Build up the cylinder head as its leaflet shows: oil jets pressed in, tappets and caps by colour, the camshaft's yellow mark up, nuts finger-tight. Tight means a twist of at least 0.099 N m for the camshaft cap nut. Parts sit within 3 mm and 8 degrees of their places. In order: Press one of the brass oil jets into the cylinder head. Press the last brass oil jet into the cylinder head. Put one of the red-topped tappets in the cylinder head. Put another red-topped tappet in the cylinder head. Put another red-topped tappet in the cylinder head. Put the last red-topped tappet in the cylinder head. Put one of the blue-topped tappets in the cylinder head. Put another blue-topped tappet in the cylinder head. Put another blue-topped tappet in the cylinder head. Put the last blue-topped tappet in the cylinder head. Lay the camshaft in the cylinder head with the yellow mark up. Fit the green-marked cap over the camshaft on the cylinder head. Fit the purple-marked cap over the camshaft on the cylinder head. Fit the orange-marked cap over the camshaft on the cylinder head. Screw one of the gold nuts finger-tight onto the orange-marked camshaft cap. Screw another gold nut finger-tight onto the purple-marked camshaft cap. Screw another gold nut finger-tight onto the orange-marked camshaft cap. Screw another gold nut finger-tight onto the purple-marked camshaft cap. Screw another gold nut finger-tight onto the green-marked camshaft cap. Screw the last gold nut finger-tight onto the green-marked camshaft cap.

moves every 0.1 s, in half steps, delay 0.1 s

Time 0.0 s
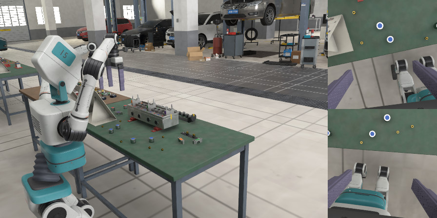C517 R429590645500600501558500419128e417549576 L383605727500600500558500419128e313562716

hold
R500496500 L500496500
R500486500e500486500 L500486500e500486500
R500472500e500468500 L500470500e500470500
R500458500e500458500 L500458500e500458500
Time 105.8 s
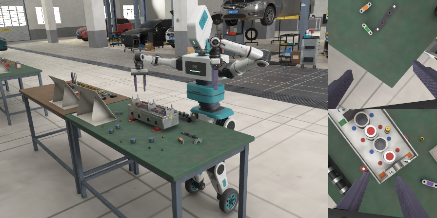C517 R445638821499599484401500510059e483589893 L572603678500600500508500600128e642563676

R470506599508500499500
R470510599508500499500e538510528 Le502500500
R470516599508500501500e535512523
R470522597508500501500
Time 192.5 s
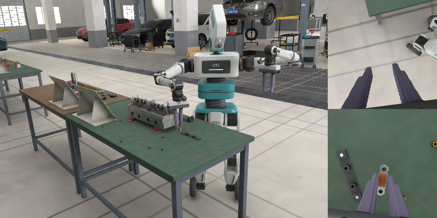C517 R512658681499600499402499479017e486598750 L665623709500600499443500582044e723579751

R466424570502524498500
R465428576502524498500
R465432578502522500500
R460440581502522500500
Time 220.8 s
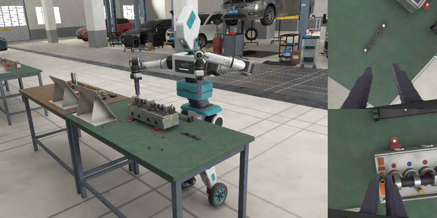C517 R442643811501600500541500409012e441599882 L551623698500600500508501600044e623579693

hold
hold
L483508492
L464518481500498502500
L442532467499490506500
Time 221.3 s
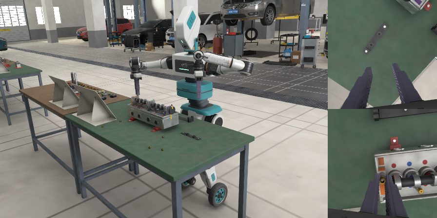C517 R442643811501600500541500409012e441599883 L546626695499600500506501600044e620578692

L423540459501482510497
L414544453500478512500
L412544451498478514500
L412544453496476516500e455498490
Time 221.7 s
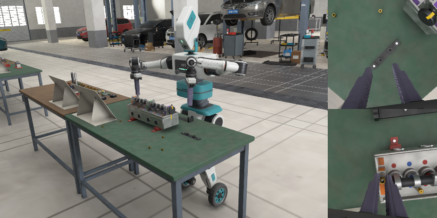C517 R442643811501600500541500409012e441599883 L527635685491600499490500599041e609579689

Re500494502 L414544453496476516495
L412542451496476516500
L412542449496478516500
L412542449494478515500
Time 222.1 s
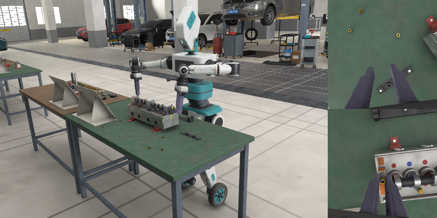C517 R442643811501600500541500409012e441598883 L510644676482598496475500597036e597580687

L412542451494476515500
L412542451494476513500
L414542449494476513500
L412542449492476515500e430518506
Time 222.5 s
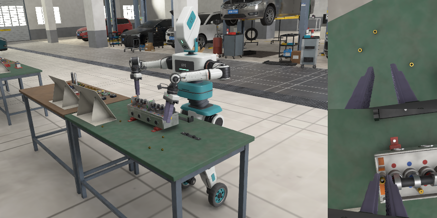C517 R442643811501600500541500409012e441598883 L492653665475596489458500591036e582584687

L414542449492478513500e426518512
L416544450492478513500
L422550452490476513500
L439560463490478511500
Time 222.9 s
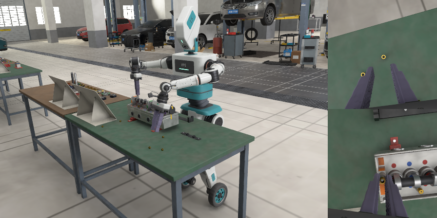C517 R442643811501600500541500409012e441598883 L474664655470593479443500582036e565590691

L459566476490482511500
L480556487
L493538495497496504500
L498518498
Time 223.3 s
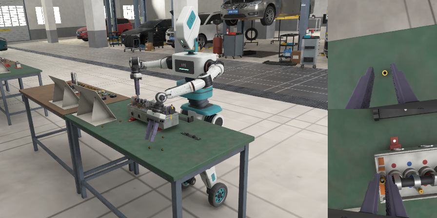C517 R442643811501600500541499409012e441598883 L468676652468591473436500577036e559597694

hold
L500498500
hold
hold
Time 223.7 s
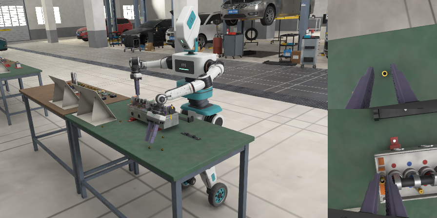C517 R442643811501600500541500409012e441598883 L468676651467591473436500577036e559598694

L500500500
L500502500500498500500
L500506500500492500500
L500514502500484500500
L498522502500478500500e482504510
L498524502500476500495e474502512
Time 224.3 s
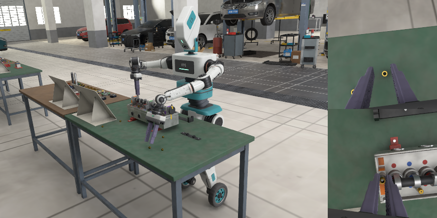C517 R442643811501600500541500409012e441598883 L468679651470591470430500571036e557599695

L498524500500478500500
L500524500500486500488
L502524500500494500500
L500518502
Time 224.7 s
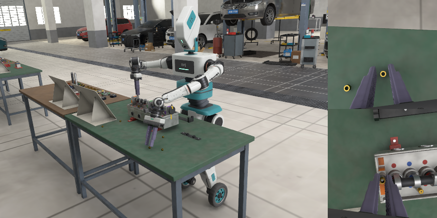C517 R442643811501600500541500409012e441598883 L468684651474591467421500561024e553601697

hold
hold
L500498500500500500476
hold
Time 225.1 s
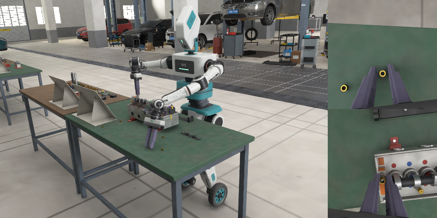C517 R442643811501600500541499409012e441598883 L468686652474591467421500561014e553601698

hold
hold
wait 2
L500478500
L501454504500502500500
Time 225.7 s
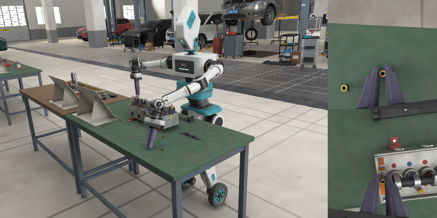C517 R442643811501600500541500409012e441598883 L468683652474591467421500561012e553600697

L506428515500508500500
L510412530500514500500
Re500502500 L516408545500516500500e550442477
L521414562502516498500e549444481
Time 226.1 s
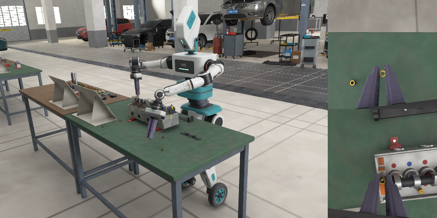C517 R442643811501600500541499409012e441598883 L470666657470590468427500568012e562590692

L526424572502516498500e551450485
L529430579502518498500
L531438583500518498500
L532442587500516498500
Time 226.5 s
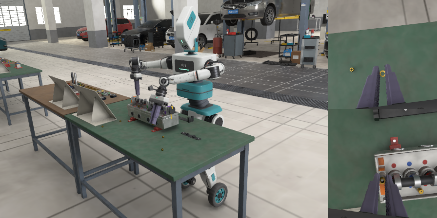C517 R442643811501600500541500409012e441598883 L476651674467590472436500577012e573581689

L534450590502516498500
L533456594502518498500
L534464598502518498500e528474500
L536470600502516498500e522474501
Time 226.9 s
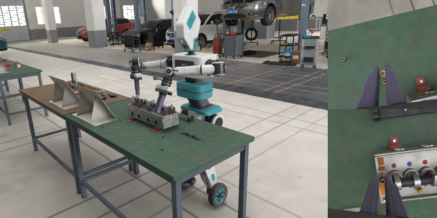C517 R442643811501600500541499409012e441598883 L484641694464590477446500584012e580575688

L538478600502516498500e516480502
L538484600502516498500
L536490598500514498500
L534498590500512498500
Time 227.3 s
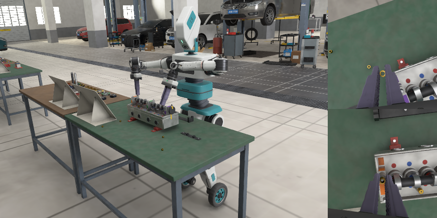C517 R442643811501600500541500409012e441598883 L492637715462590481456500590012e582572689

L522510560
L510520530
L504516513
L501506504
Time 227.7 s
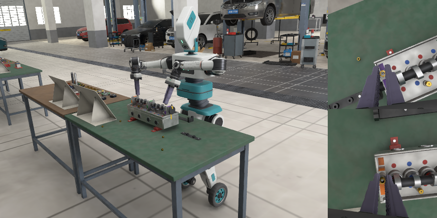C517 R442643811501600500541499409012e441598883 L496639723462591482458500591012e580572689

hold
hold
L500502500
L500506500
L502510498
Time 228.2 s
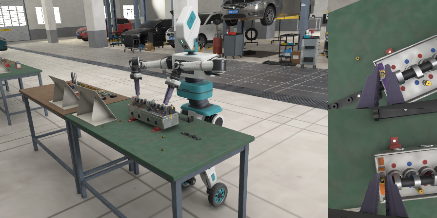C517 R442643811501600500541499409012e441598883 L496640723462591482458500591012e580572689

L502510498
L500510500
L500510500
L500510500
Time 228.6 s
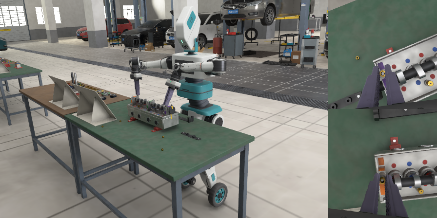C517 R442643811501600500541499409012e441598883 L496642723462591482458500591012e580574689

L500510500
L500514500500500500500
R500500500 L500500500
hold
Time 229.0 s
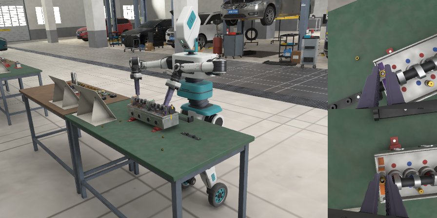C517 R442643811501600500541500409012e441598883 L496642723461590482458500591012e581574689

hold
hold
hold
hold
L500500500500500500510
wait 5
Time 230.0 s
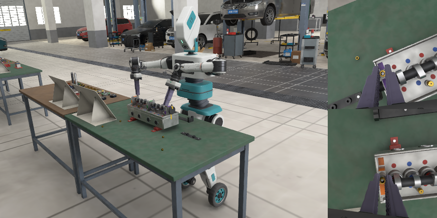C517 R442643811501600500541500409012e441598883 L496642723461590482458500591022e581574689

hold
hold
L500500500503490494500
L502502498511462481500
L502504498520440473500
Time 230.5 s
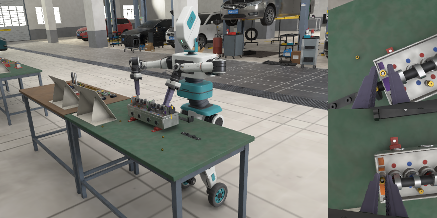C517 R442643811500600500541500409012e441598883 L496642723466592482452500588022e576573690

L504504503527432469500
L508504503530432472500e456496514
L505502505531432480500
L503502505524432487500
